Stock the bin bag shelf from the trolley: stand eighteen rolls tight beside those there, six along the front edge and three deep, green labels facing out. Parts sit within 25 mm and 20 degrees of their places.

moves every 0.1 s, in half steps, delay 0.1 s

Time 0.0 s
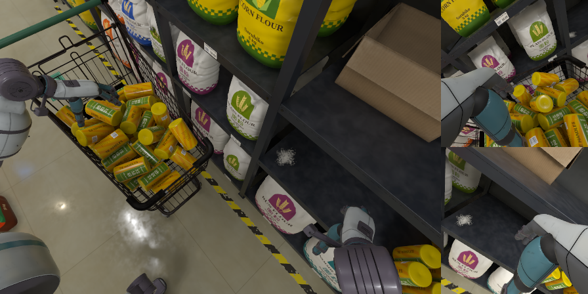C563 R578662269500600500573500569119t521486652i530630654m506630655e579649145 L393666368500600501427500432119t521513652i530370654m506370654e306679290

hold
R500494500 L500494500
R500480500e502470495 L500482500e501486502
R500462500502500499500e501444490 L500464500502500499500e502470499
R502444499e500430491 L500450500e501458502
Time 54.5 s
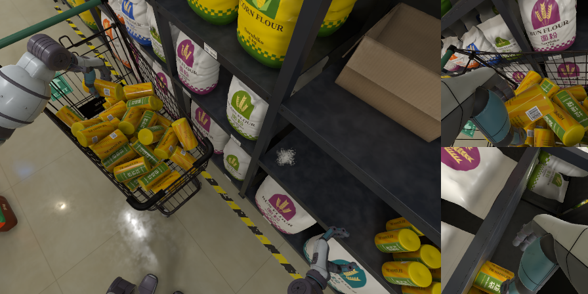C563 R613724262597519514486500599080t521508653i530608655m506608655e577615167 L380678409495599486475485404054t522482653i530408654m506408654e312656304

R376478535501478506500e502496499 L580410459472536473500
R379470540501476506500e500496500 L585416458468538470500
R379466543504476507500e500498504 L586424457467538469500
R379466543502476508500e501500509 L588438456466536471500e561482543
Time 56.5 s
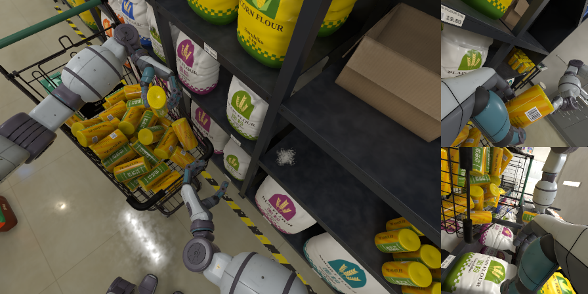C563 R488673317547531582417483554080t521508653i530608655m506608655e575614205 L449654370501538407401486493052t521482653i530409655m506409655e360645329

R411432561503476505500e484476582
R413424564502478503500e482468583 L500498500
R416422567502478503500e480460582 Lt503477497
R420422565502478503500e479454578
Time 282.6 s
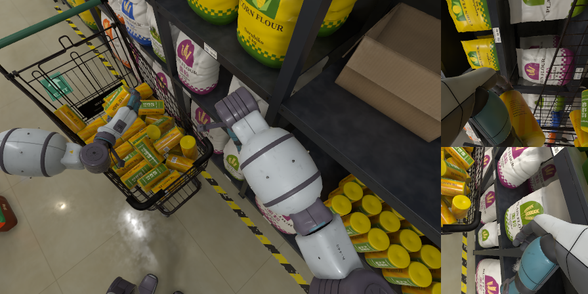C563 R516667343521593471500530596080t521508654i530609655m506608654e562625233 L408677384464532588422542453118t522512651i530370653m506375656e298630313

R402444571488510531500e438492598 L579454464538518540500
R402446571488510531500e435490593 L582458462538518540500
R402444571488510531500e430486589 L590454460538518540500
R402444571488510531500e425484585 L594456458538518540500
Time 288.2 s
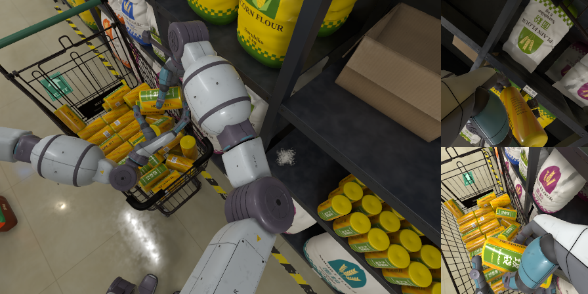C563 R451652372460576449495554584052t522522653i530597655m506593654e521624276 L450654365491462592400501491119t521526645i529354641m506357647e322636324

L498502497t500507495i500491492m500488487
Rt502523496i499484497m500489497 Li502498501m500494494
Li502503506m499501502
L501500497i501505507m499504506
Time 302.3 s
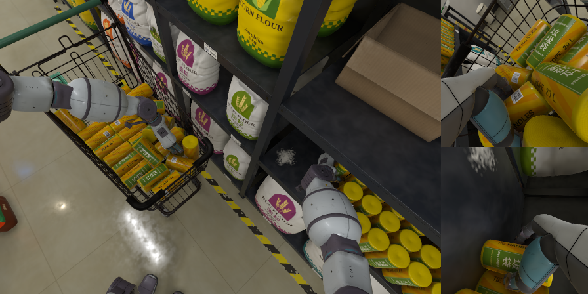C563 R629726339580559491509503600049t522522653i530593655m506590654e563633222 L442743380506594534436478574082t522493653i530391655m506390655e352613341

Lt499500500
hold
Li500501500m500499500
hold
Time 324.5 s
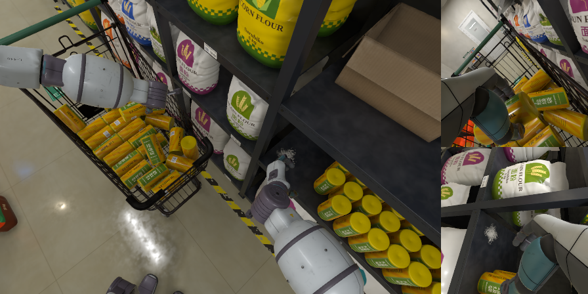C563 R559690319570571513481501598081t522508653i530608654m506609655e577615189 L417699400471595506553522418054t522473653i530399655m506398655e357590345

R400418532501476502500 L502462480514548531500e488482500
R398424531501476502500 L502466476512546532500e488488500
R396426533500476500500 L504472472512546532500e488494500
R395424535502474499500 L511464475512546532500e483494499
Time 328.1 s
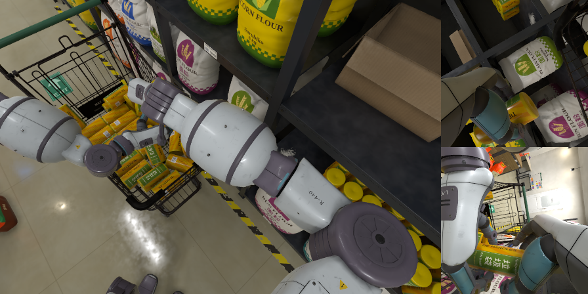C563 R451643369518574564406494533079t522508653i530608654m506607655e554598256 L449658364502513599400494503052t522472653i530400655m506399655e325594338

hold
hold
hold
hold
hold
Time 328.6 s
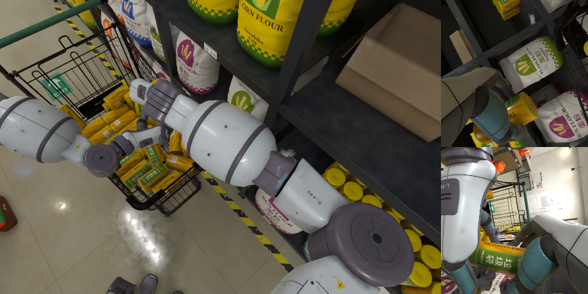C563 R451643369518574565406493533079t522508653i530608654m506607655e554598256 L449658364502513599400494503052t521472653i530400655m506399655e325594338

Rt499504500i500496500m500496500
Rt499505500i500494500m500495500
Rt500505500m500495500
Rt500505500i500495500m500495500
Rt500504500i500495500m500495500
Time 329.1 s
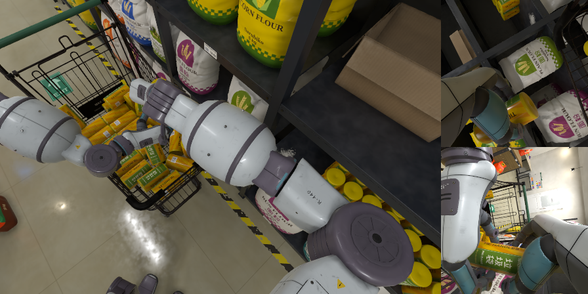C563 R451643369518574565406493533069t521513653i530602654m506602655e554598256 L449658364502513599400494503052t521472653i530400655m506399655e325594338

Rt500504500i500495500m500495500
Rt500504500i500495500m500495500 Lt501480495i499514498
Rt500504500i500495500m500495500
Rt500504500i500495500m500495500
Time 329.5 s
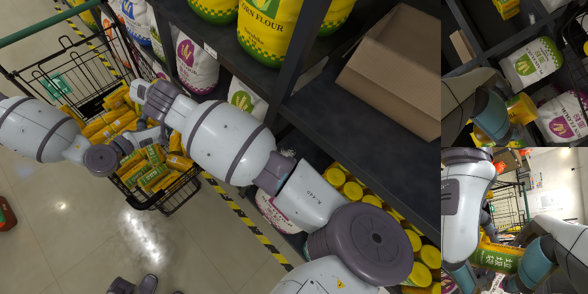C563 R451643369518574565406493533058t521518653i530596654m506596655e554598256 L449658364502513599400494503052t521472653i530400655m506399655e325594338

Rt500499500i500501500m500499500
Rt500508499i500496499m500498499
Rt501517498i500490499m500495499
Rt502524496i500485498m500492498
hold
Rt502523496i499484497m500490498
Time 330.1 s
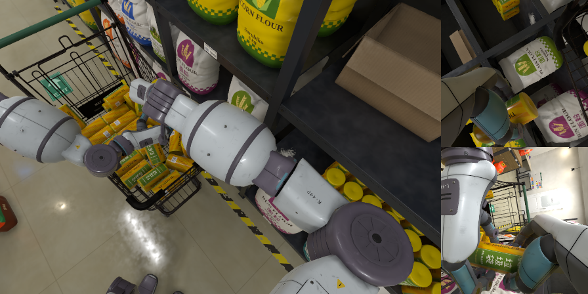C563 R451643369518574565406493533050t521522653i530593654m506593654e554598256 L449658364502513599400494503050t521471653i530401655m506399654e324594338

Rt502523496i499484497
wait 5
R500498500
hold
hold
hold
Lt501491498i500507499m500503499
L501500497t501500500i500501500m500501500
Lt500501500i500499500m500499500
hold
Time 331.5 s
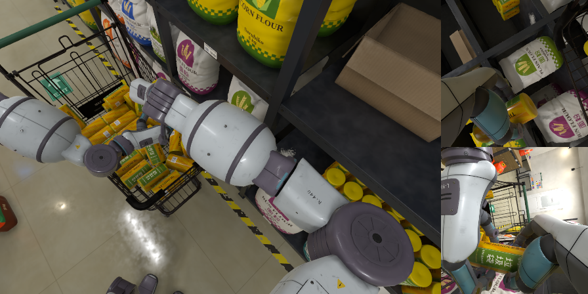C563 R451643369518574564406494533049t522522653i530592654m506591654e554598256 L449658364502512599400494503053t521473653i530400655m506399654e325594338

L499500498t500499500i500499500m500499500
Lt500500499i500499500m500499500
L501500497t500504500i500495500m500495500
L501498497t500514500i500491500m500491500
Lt500520500i500489500m500489500
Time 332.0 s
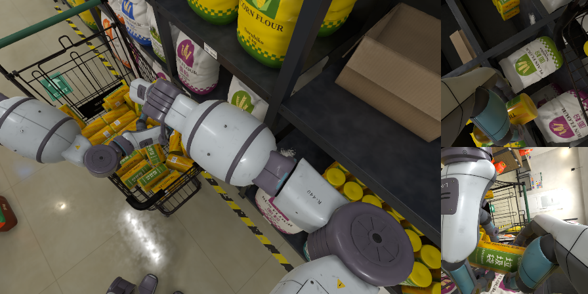C563 R451643369518574564406494533050t522522653i530592654m506591654e554598256 L449658364502512599400494503058t521475652i530398655m506396654e325594338

L499500498t500518500i500490500m500489500
Lt500514500i500490500m500490500
L499500494m500493500
L499496475i500497500m500497500
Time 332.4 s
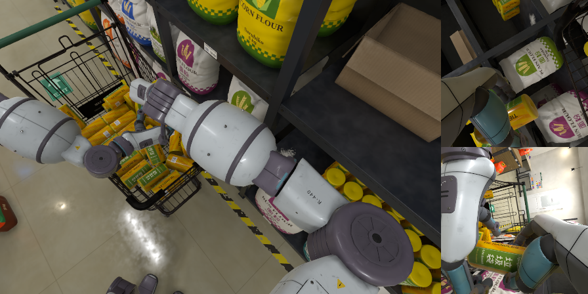C563 R451643369518574565406493533050t522522653i530593655m506591654e554598256 L449658363502512599400494503092t521496653i530384655m506383655e325594338

R501496502 L498492454i500501500m500501500
R509488518 L502480438497504502500i500502500e508496502
R521478534 L508464437491506505500i500502500m500503500e501482502
R541470545500502500500 L520438486481512507500e462470488
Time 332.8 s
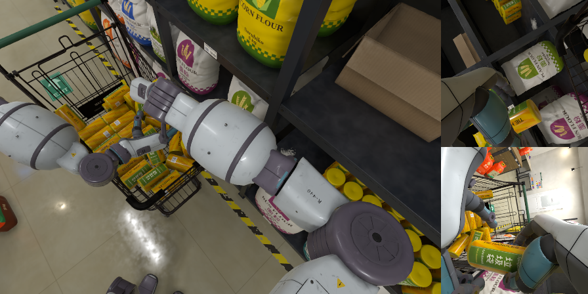C563 R452643371518574565406494533050t522522653i530593655m506591654e554598256 L449656355503513599400493504098t521500653i530382655m506381655e325595338

R560470541500504500500 L528420539470520511500m500503500e428462473
R579482506502510499500t500524495m500493498 L515420545462526514500e417446466
R593492465501516497500 L498430520459528513500m500501500
R603502438501518497500e556504419 L489456502462530514500
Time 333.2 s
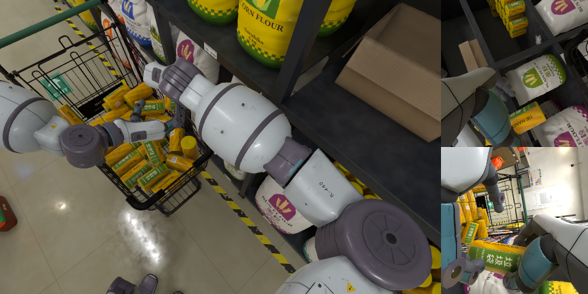C563 R464637378520574564407494537050t522522653i530593655m506591654e556592254 L453643357514533593403487519096t521500653i530383655m506383655e314586334

R602498436503518498500e553502414 L493482500463530516500
R594504443501516497500 L496508505463526516500
R580506454501514497500 L500526516468522512500
R570508460499514498500 L501542521470520511500
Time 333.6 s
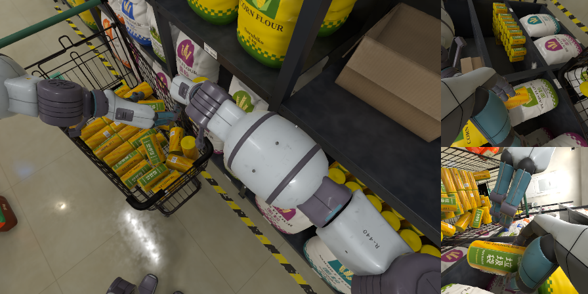C563 R486637365530573562413495548050t521522653i530593655m506592654e567593236 L452639355527558577411485542096t521500653i530383655m506384655e307569329

R563508464499512498500 L501546521474518511500
R552504471501510497500 L502536520482514509500
R540506473501510497500 L503534512485510507500e561430508
R532508476502508499500 L503534512488508507500e548464511
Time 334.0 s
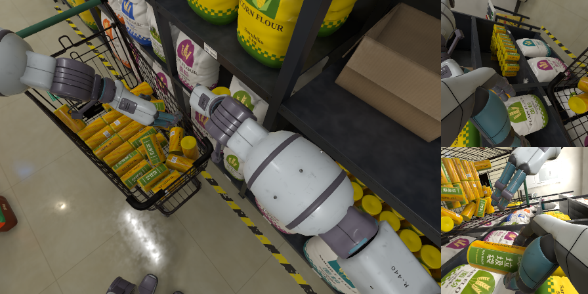C563 R500640357537572559417496556050t521522653i530593655m506592654e573595222 L453650359532573560419488558096t521500653i530383655m506384655e319550331

R531508479502508499500e510500470 L501536513488508507500e524510513
R533510480499508498500 L500540512488508507500e500554516
R532504483499508498500 L502536511489508504500e490572515
R543514471499512498500 L502554511485512507500e497588518
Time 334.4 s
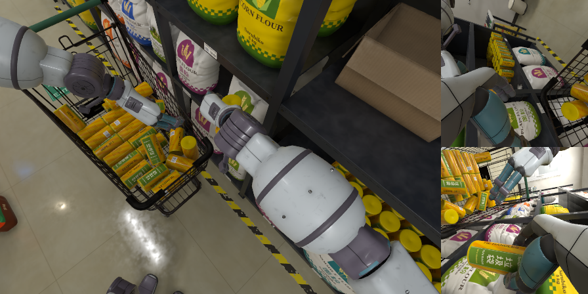C563 R507641353540571558420496560050t521522653i530593655m506592654e575595217 L454657361532579553423489563096t521500653i530383655m506384655e322553333

R562518460501516497500 L504572514484516508500e511596522
R575516455502516496500 L507582515482516509500e522592522
R585534447501520497500 L507604515481516511500e537594522
R595538440501526495500 L509612518483518510500e550594521
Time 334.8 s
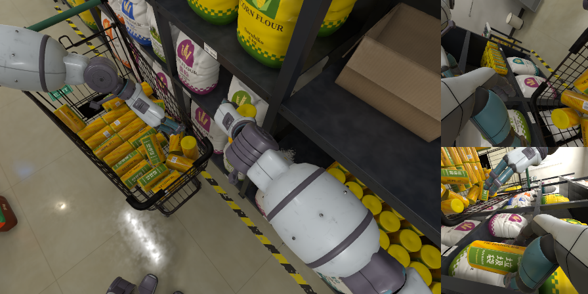C563 R519645345547570553427497568050t521522653i530593655m506592654e578597207 L454672363532586540430493571096t521500653i530383655m506384655e323573337

R599546436501530495500 L506624517483516510500e557592517
R598552434501530495500 L504626514485514509500e560590515
R594556436503532493500 L504610514488514507500e559578509
R588570437502532492500t502524496 L503598510490512506500e554568505
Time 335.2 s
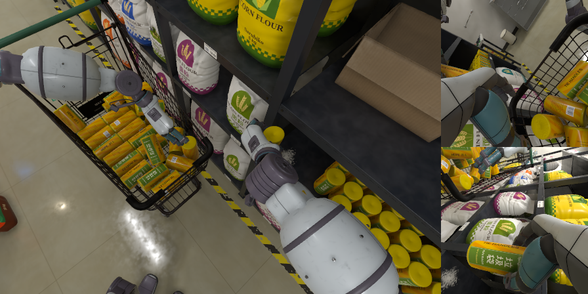C563 R543656330561568542445498583050t521522653i530593655m506592654e580602187 L455700366529593522441499581096t521500653i530383655m506384655e338597342

R586574441502534492500 L503574510491508505500e548552502
R580582443502536492500 L501560506494506506500e538542501
R572590445501536490500 L500534504498504504500e523524500
R563602450501536490500 L500514500e510508501
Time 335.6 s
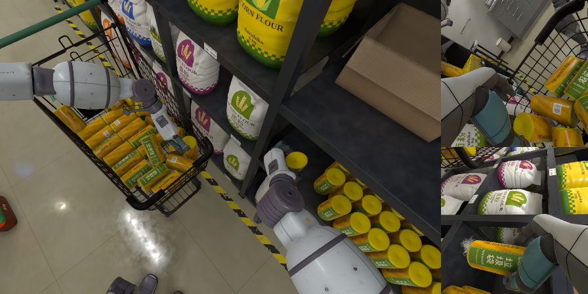C563 R562672317573564526467499595050t521522653i530593655m506591654e579608179 L456715368527595515447502585096t521500653i530383655m506384655e346606342

R546610460501536490500
R528622469499536491500
R521624480499536491500e474576550
R523620491501532490500e473572556
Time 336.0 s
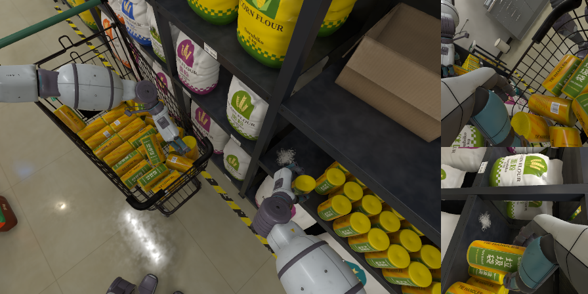C563 R572693309580559508490500599050t521521653i530593655m506591654e577618182 L456716368526595515447502585096t521500653i530383655m506384655e346606342

R540588508500520493500
R560554522498508497500
R564518529
R550512521500500500500
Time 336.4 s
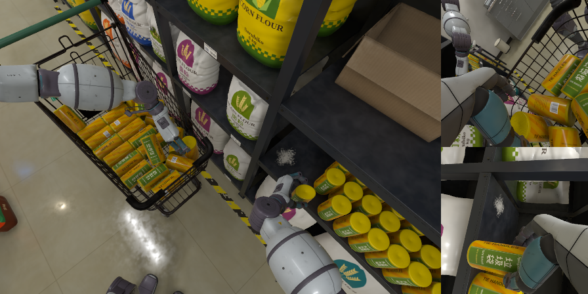C563 R581712310583555495506500600050t521521653i530593655m506591654e573629191 L456716368526595515447502585096t521500653i530383655m506384655e346606342

R529508513
hold
hold
L500500500
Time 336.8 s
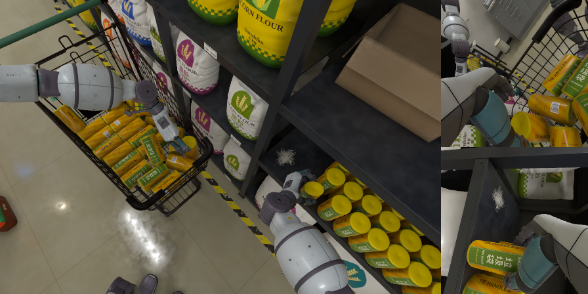C563 R589714313583555494506500600050t521521653i530593655m506591654e572629192 L456716368526595515447502585096t521500653i530383655m506384655e346606342

hold
R509500499499496503500 L509514504496498500500
R521502499499492505500 L521532511492494502500
R529502499500490507500 L528558511493494504500e555542497
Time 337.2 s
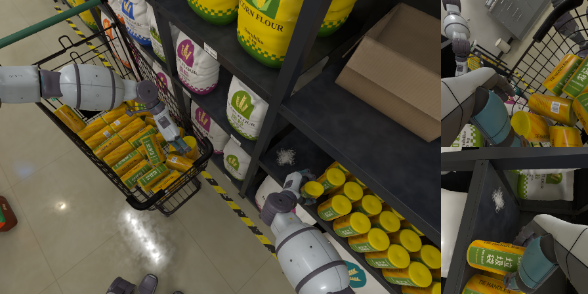C563 R590714313582557497503501600050t521521653i530593655m506591654e573628191 L458720369525596512445504584096t521500653i530383655m506384655e350610342

R532502499500488507500 L531572512495496503500e561550493
R534504498500488507500 L525578511e557556489
R534506498499492505500 L519572507e544560483
R525506499499496503500 L513556506e528556481
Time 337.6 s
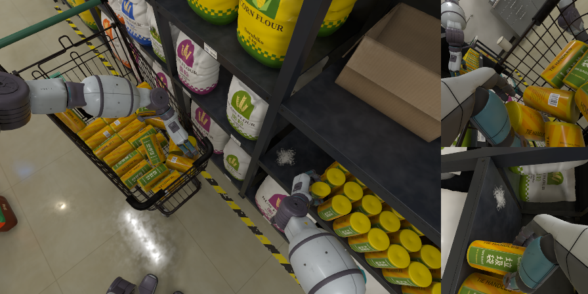C563 R597716313580560502496502600050t521521653i530593655m506591654e574625187 L463735371524597509444506583096t521500653i530383655m506384655e362622340

R514508501 L509540504e518544484
R506512499 L503526501
L503508501
hold
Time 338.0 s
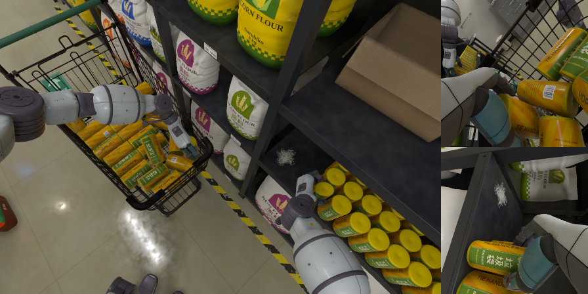C563 R599717313579561503495501600050t521521653i529593655m506591654e574625187 L464741372524597510444505583096t521500653i530383655m506384655e365628337

hold
R500500500
hold
hold
hold
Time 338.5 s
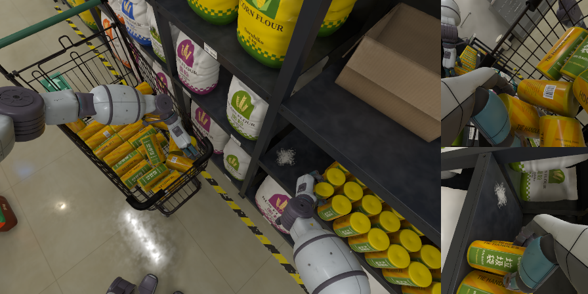C563 R599717313579561503495501600050t521521653i529593655m506591654e574625187 L464741371524597510444505582096t521500653i530383655m506384655e365628337

Rt503523495i500485497m500494499 Lt500498501i500499500
Rt501511499i500493499m500497500 Lt500495501i500503500m500504500
Rt499500500i500500501m501500500 L500500500t500494500i500504500m500505500
Rt500499500i500501500m500501500 Lt500497500m500505500
Lt500498500i500504500m500505500
Rt500501500i500500499m500501500 Lt500497500i500504500m500505500
